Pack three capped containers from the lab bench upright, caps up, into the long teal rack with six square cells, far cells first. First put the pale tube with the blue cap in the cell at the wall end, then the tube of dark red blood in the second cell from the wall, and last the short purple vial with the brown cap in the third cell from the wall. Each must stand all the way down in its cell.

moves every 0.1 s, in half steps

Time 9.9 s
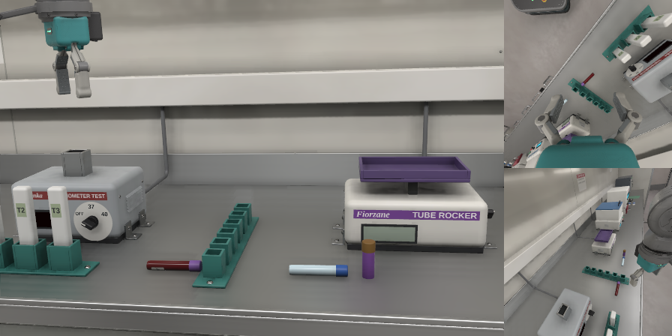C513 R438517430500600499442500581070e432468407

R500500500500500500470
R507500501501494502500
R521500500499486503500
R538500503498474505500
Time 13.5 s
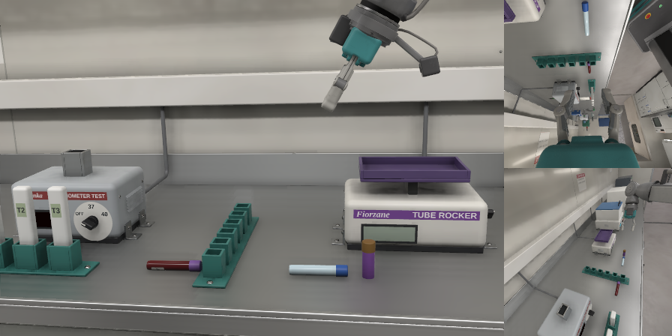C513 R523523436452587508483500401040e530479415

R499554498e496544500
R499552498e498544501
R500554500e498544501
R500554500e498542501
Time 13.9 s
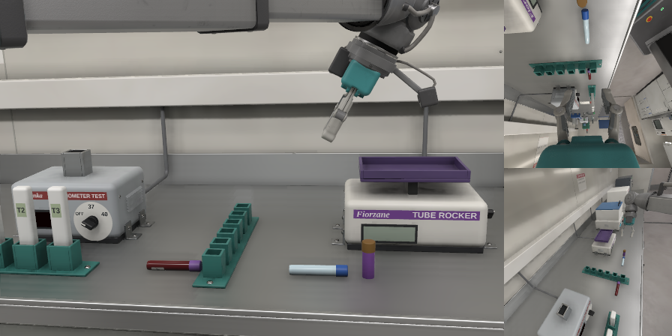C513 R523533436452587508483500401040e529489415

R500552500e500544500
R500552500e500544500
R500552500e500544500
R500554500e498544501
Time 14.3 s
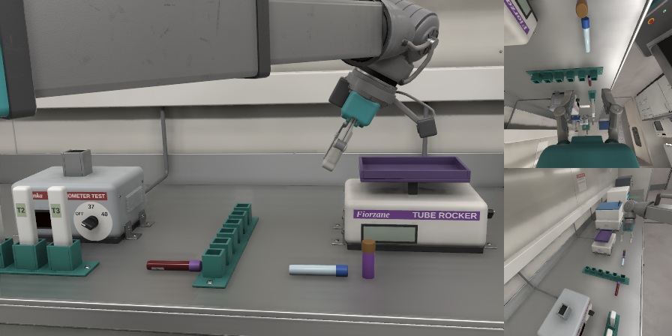C513 R523543436452587508483500401040e529499415

R500554500e498544501
R500552500e500544500
R500552500e500544500
R500552500e500544500
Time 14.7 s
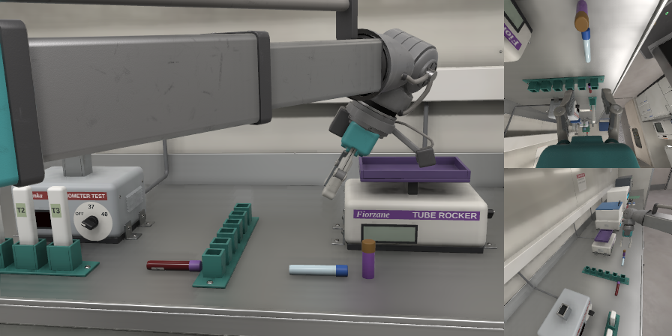C513 R523553436452587508483500401040e529509415

R500554500e498544501
R500554500e498544501
R499552498e500544500
R499550498e500544500
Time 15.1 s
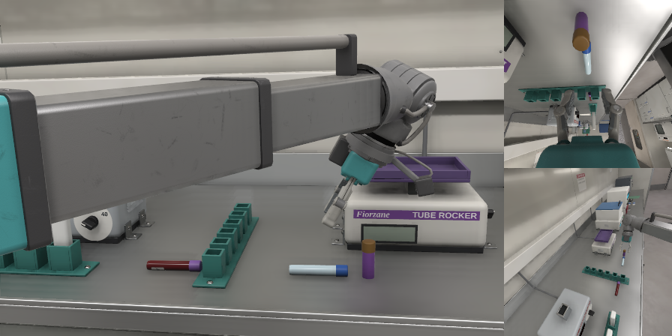C513 R523563436452587508483500401040e529519415

R500544500e504544500
R500534500e504538500
R500522500e503522501
hold
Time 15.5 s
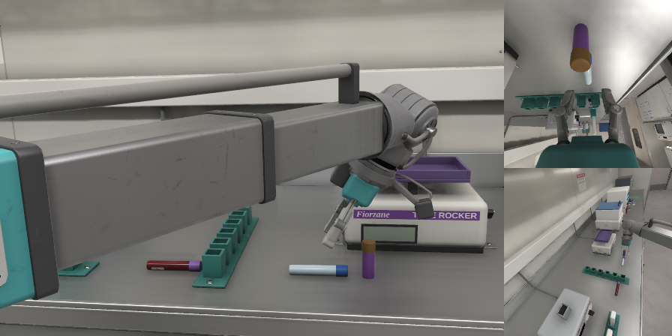C513 R523570436451586509483500401040e530527414

hold
hold
hold
hold
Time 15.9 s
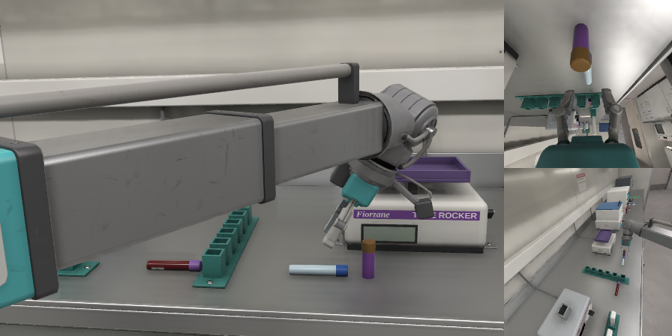C513 R523570436451587509483500401040e530527414

R500508500e500508500
R500524500e500524500
R500540500e500538500
R500548500e498544501
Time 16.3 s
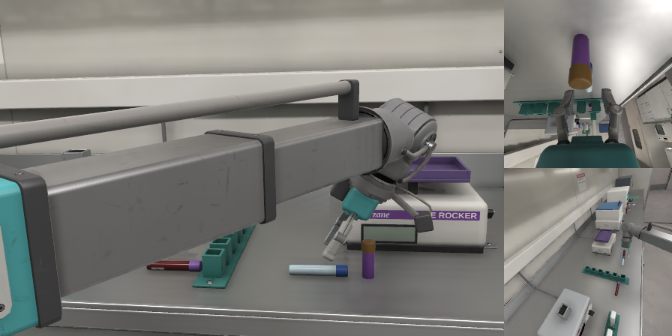C513 R523576436451587509483500401040e530532415

R500546500e500544500
R500536500e500536500
R500518500e500520500
R499504498
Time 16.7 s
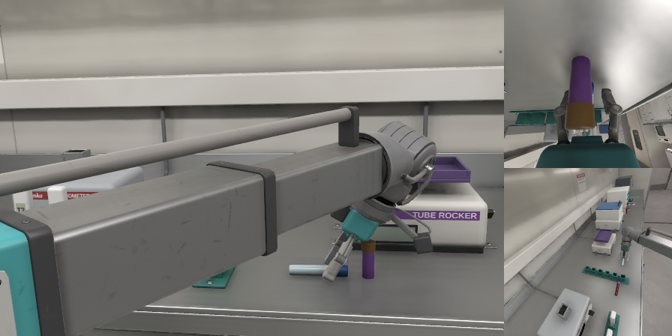C513 R523582436451586509483500401040e530540415

hold
hold
hold
R500500500500500500473
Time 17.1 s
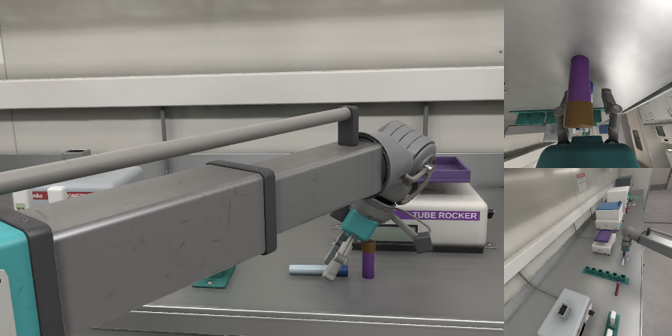C513 R523582436451587509483500401040e530540414

hold
hold
hold
hold
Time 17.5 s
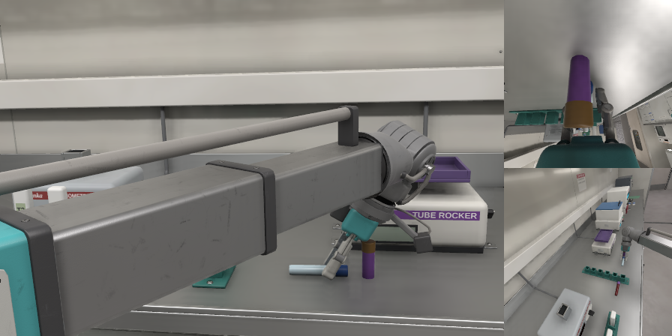C513 R523582436451587509483500401017e530540414

hold
R500500500500500500496
hold
hold
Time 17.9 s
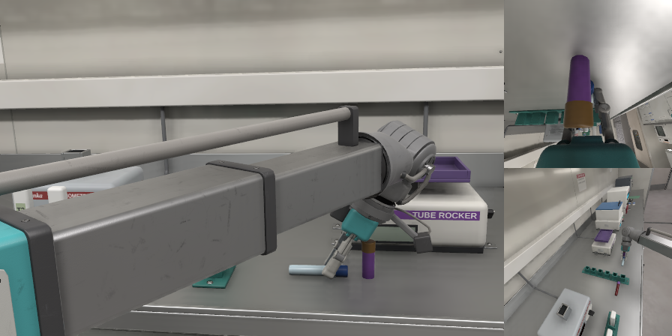C513 R523582436451587509483500401015e530540414

hold
hold
hold
R500498500
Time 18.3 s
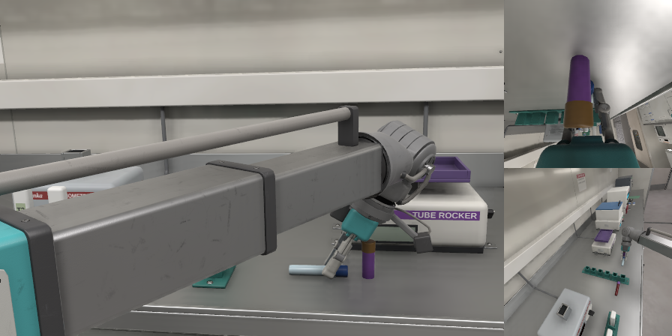C513 R523582436451587509483500401015e530540414

R500488500e501488502
R500470500e501472502
R500454500e503460501
R500446500e504456500
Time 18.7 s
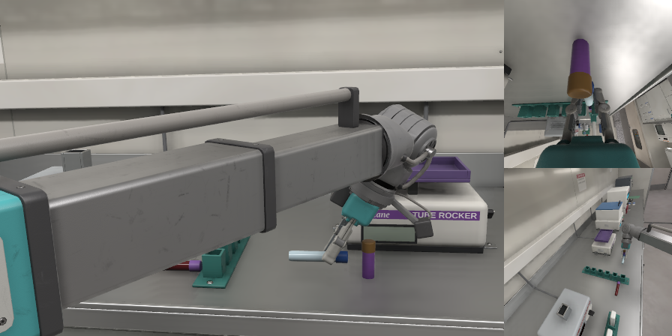C513 R523575436450586509483500401015e530534414

R500442500e506456499
R500446500e504456500
R500448500e500456500
R500456500e496458502
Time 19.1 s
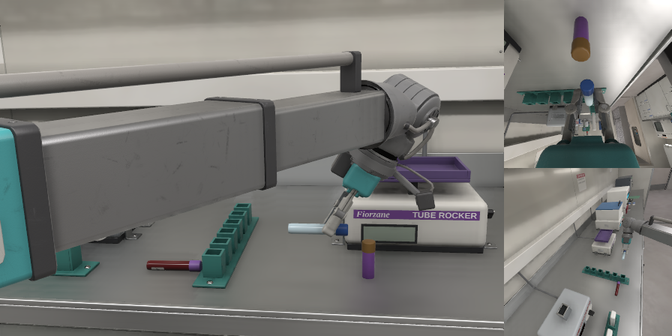C513 R523565436450586509483500401015e531524414

R500472500e496470500
hold
hold
hold
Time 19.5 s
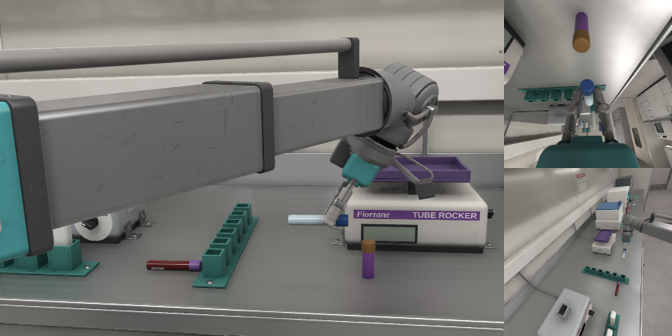C513 R523563436451587509483500401015e530520415

hold
R494504510503496494500
R488510520508494485500
R479514534510490476500
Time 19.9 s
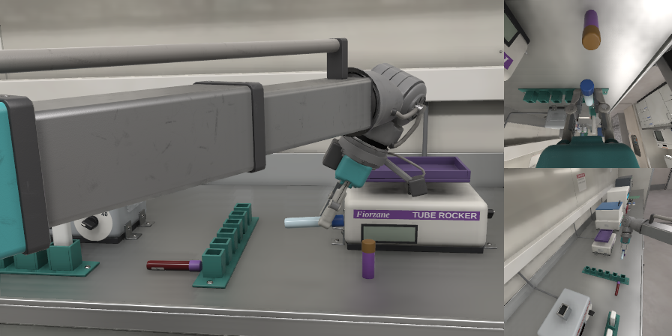C513 R521564439457590510486505401015e527520416

R473518544514488467500
R466518556519482458500
R461514564522476452500
R460506569523474449500
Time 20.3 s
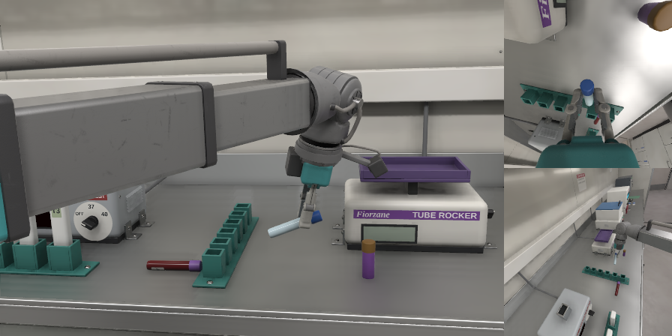C513 R514568452485597519506520402015e509520423

R460498569523472449500
R459490567523470449500
R460482566523468449500
R460474566523468449500
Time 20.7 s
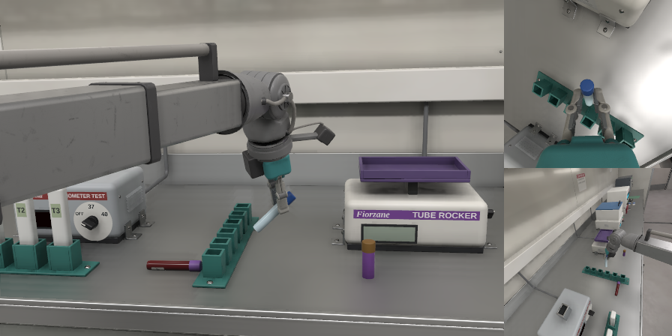C513 R505566467516592535537527411015e488520428

R460468566521468450500
R461462564520468449500
R461456564521468450500
R461450564521468450500
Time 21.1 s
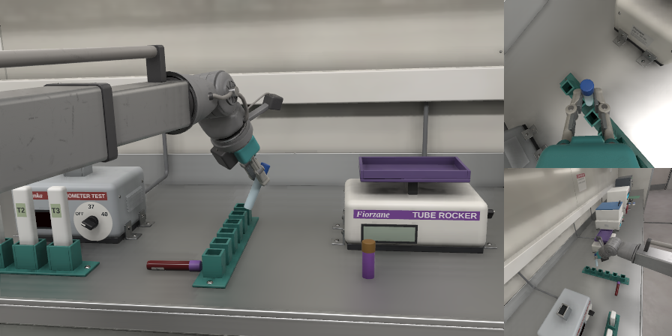C513 R497557482537575555566519428015e470520432

R462448561519468451500
R465452553516472458500
R472458545513478466500
R479466534511484474500
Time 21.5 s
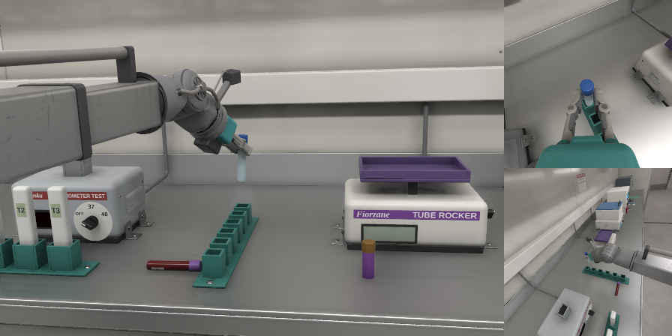C513 R490548493545555570583503444015e460520436

R487476523509488482500
R492486511504494491500
hold
R500500500500500500500
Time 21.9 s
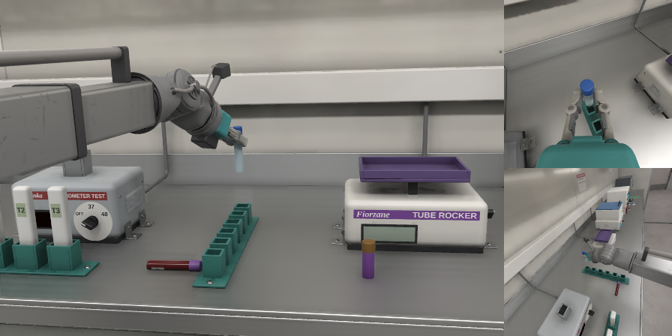C513 R489545495546551573585500447015e458520437

hold
R502500499
R504500500
R504500500
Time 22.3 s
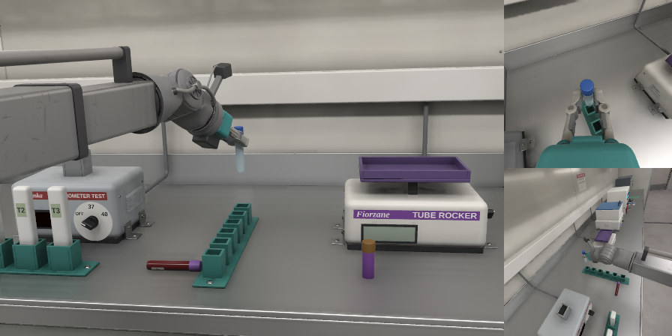C513 R489545495546551573585500447015e458520437

R503500501
hold
hold
hold
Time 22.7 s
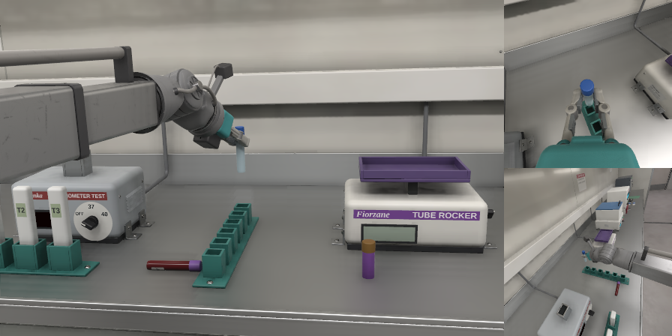C513 R490545495546551573585500447015e458520437

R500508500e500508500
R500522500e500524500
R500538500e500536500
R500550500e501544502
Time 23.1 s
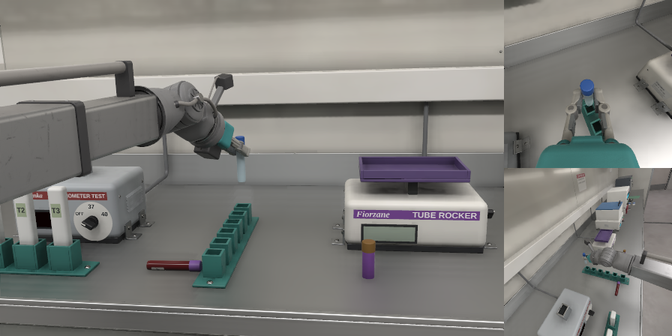C513 R490551495546551573585500447015e458525437

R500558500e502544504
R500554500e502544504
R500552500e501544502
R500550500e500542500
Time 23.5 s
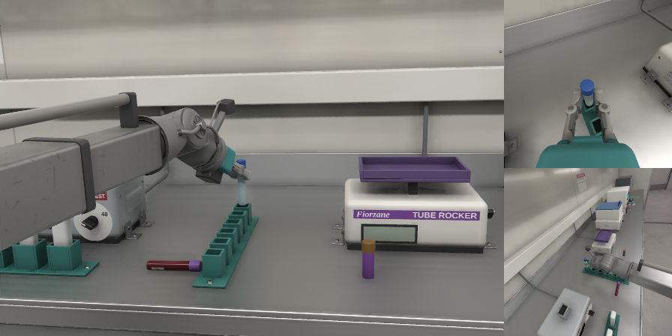C513 R490562495545553572585500447014e459535437

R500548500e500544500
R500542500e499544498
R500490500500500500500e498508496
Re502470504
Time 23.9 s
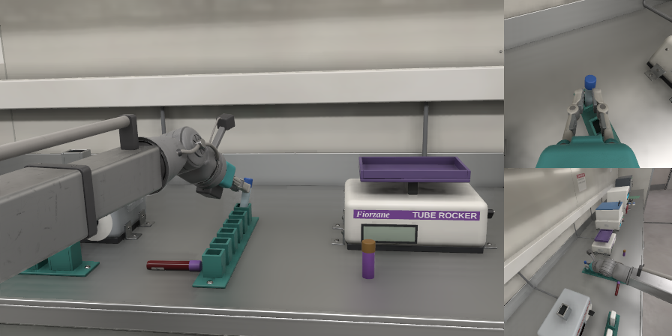C513 R490566495546551573585500447011e458542436

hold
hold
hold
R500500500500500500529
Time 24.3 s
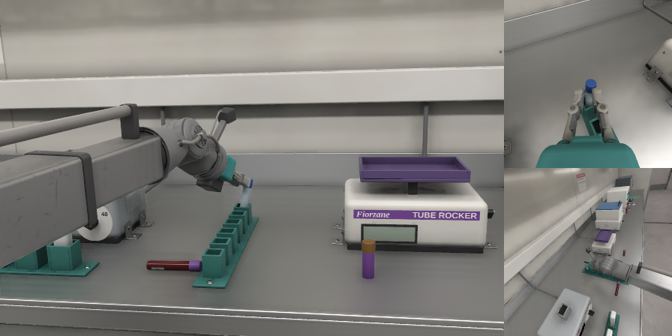C513 R490565495545552572585500447011e459539437

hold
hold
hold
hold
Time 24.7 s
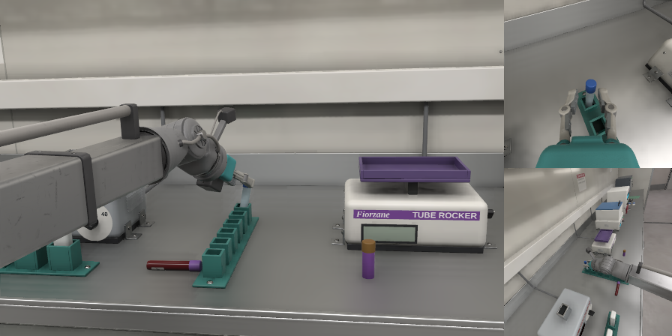C513 R490565495545552572585499447034e459539437

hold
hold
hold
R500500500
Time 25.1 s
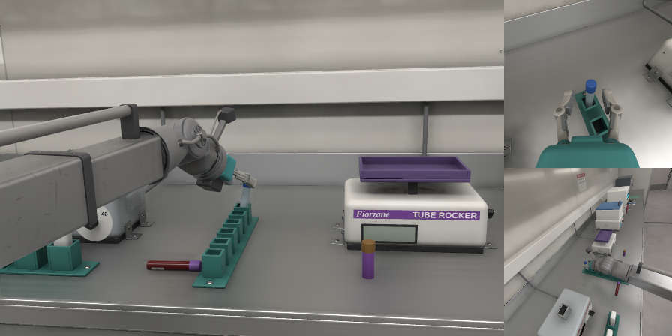C513 R490565495545552572585499447040e459539437

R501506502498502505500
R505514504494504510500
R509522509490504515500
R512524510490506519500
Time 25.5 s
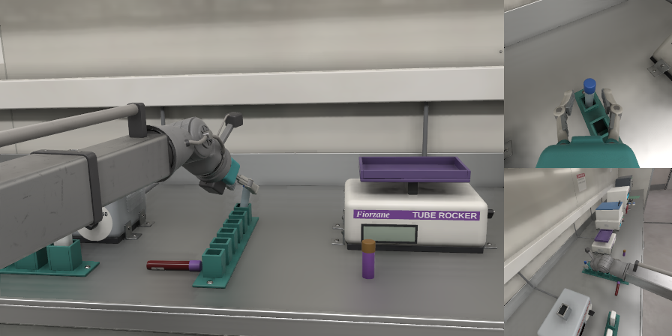C513 R491568497542560568583504445040e461539440

R509520509492506515500
R505514504494504510500
R503508501497502506500
R502502499499500503500
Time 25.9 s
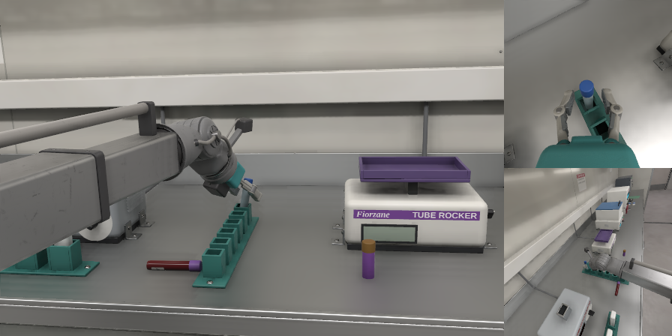C513 R492571498540565565581508442040e464539443

hold
hold
R500500500500500500473
hold
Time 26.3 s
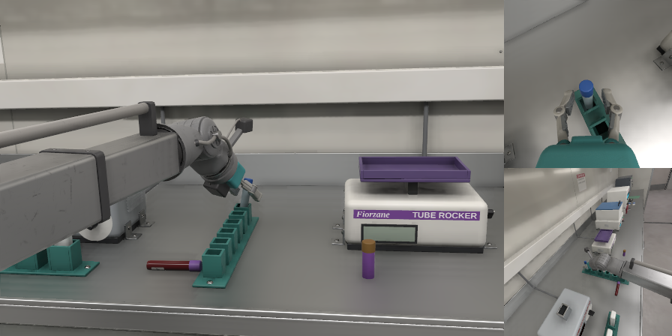C513 R492571498539565565581508442039e464539443

hold
hold
hold
hold
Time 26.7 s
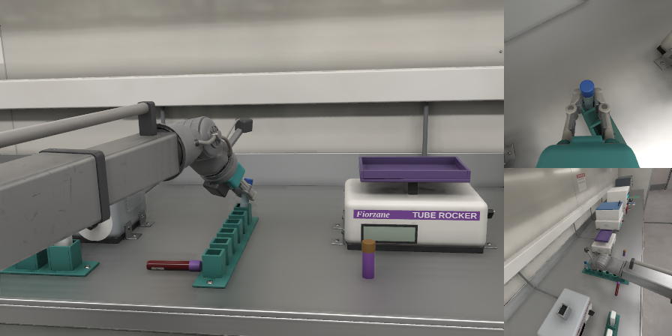C513 R492571498539565565581508442015e464539443

hold
R500500500500500500496
hold
hold
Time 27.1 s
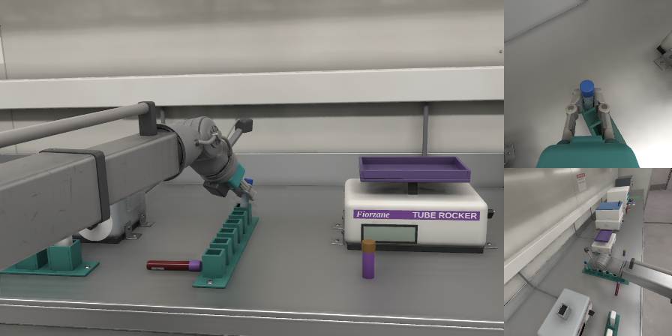C513 R492571498539565565581508442015e464539443

hold
hold
R500494500503500496500
R499490498503500494500
